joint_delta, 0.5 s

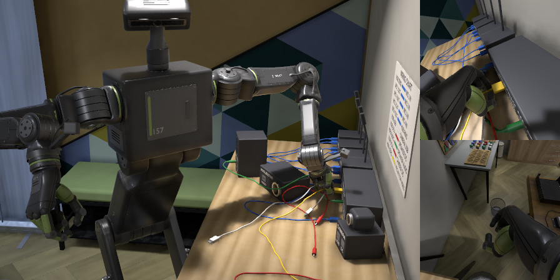R joints 119 95 -107 125 -109 73 -83, 423 -391 289, 28 46 -84, 60 -77 -22, 8, tips 18 31 106, 18 64 108, 6 44 74, -10 40 66, -21 39 60. L joints 72 91 -120 117 -136 86 7, 208 558 29, 22 25 -94, 72 -69 -2, 0, tips 17 -35 107, 19 -56 108, 7 -44 74, -10 -40 66, -21 -39 60. Torso joints 463. Base. Camera 1278 -610 794, -80 50 -35, 53 85 0

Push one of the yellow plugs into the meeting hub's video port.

R500500500500500500500499t500500500i500500500m500500500r500500500l501500499 L501499501499500500500500t500500499i500506499m500500500r500500499l500500500 B500500500
